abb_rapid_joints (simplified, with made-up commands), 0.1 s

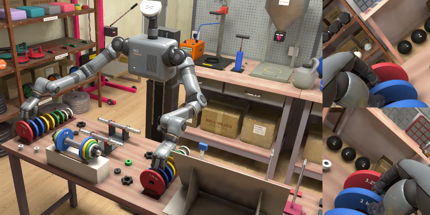R joints 27 42 -17 78 36 -50 15, 710 -383 109, 16 0 -99, 99 2 16, 6, tips 16 36 123, 25 59 124, 6 59 125, -13 40 64. L joints 23 40 -7 78 38 -52 6, 691 437 108, 17 -1 -99, -99 -1 -17, 6, tips 17 -37 123, 25 -59 125, 6 -59 124, -13 -40 64. Torso joints 675. Base. Camera 1702 997 972, -79 -44 -43, -50 86 5
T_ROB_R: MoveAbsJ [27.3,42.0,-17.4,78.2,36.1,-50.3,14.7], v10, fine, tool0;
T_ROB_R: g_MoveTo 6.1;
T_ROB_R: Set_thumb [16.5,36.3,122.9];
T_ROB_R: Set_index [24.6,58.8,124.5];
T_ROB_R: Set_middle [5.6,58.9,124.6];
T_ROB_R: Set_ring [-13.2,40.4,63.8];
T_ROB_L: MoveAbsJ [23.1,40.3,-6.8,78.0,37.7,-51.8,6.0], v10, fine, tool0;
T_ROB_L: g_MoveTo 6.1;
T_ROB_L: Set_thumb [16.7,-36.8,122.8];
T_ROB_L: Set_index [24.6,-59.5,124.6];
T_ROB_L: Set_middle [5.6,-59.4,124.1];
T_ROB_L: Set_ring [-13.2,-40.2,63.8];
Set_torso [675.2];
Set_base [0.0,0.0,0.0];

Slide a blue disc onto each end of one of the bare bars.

T_ROB_R: MoveAbsJ [27.5,41.9,-17.4,78.0,36.1,-50.3,14.6], v10, fine, tool0;
T_ROB_R: g_MoveTo 0.0;
T_ROB_R: Set_thumb [22.6,71.7,104.1];
T_ROB_R: Set_index [22.6,38.8,115.5];
T_ROB_R: Set_middle [5.6,39.8,114.6];
T_ROB_R: Set_ring [-13.2,40.4,60.8];
T_ROB_L: MoveAbsJ [23.2,40.3,-6.8,77.8,37.7,-51.7,5.9], v10, fine, tool0;
T_ROB_L: g_MoveTo 0.0;
T_ROB_L: Set_thumb [21.8,-71.3,104.4];
T_ROB_L: Set_index [22.6,-38.4,115.6];
T_ROB_L: Set_middle [5.6,-41.4,114.2];
T_ROB_L: Set_ring [-13.2,-40.2,61.4];
